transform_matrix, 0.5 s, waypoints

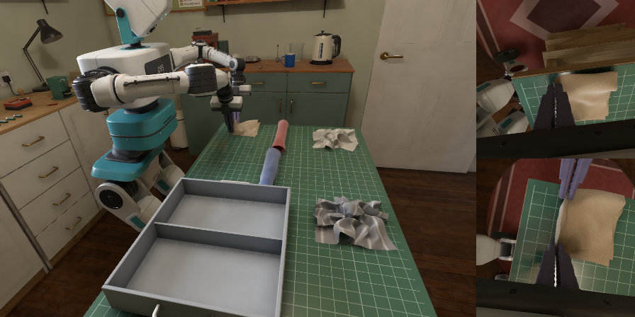R 348 182 26, 0 31 -95, 100 -2 0, 4. L 357 294 27, -1 -26 -97, 100 -5 0, 3. Base. Camera 589 -904 508, -17 85 -50, 98 17 -5
right matrix: 0.022 1.000 0.005 0.348 0.949 -0.022 0.315 0.182 0.315 -0.003 -0.949 0.026; gripper: 0.004
left matrix: 0.045 0.999 -0.012 0.357 0.965 -0.046 -0.259 0.294 -0.260 0.000 -0.966 0.027; gripper: 0.003
base: 0.000 0.000 0.000

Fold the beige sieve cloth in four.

right matrix: 0.022 1.000 0.005 0.338 0.949 -0.022 0.315 0.181 0.315 -0.003 -0.949 0.024; gripper: 0.030
left matrix: 0.045 0.999 -0.012 0.347 0.965 -0.046 -0.259 0.295 -0.260 0.000 -0.966 0.025; gripper: 0.029
